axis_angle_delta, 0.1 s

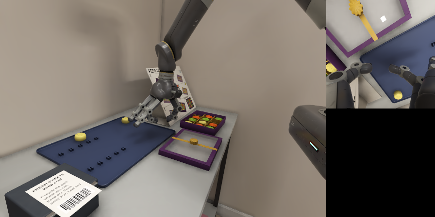R 562 -204 887, 2 2 -100, 65 76 2, 40, tips 0 -33 158, 30 125 157, 0 31 160, -30 125 157. Base. Camera 328 464 1156, 32 -90 -29, -94 -35 6

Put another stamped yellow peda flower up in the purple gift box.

position: 4.0 3.5 0.0; rotation: 0.15 -0.23 0.96 2.6; gripper: 4.0; thumb: 0.0 0.0 0.0; index: 0.0 0.0 0.0; middle: 0.0 0.0 0.0; ring: 0.0 -0.1 0.0
base: 0.0 0.0 0.0
